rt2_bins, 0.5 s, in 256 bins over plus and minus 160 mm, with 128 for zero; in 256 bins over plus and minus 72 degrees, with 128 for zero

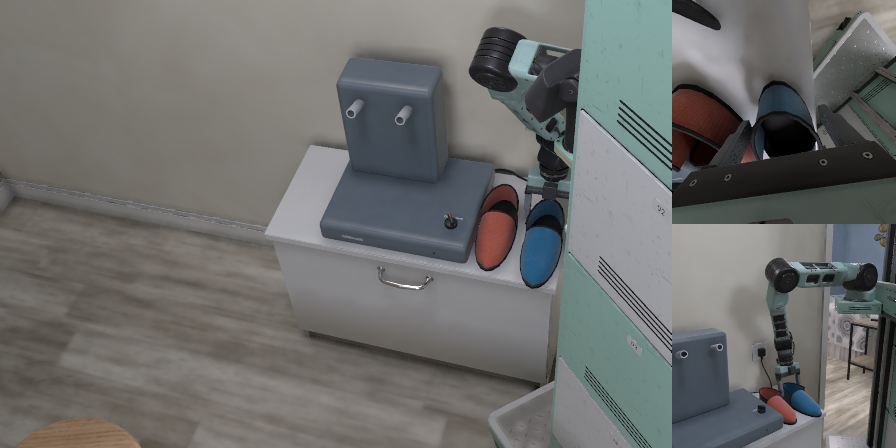R 507 -16 46, -18 18 -97, -71 -70 0, 92. Camera -656 843 1686, 64 -18 -74, -42 -90 -14

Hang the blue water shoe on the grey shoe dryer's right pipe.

0 128 128 128 128 128 128 121
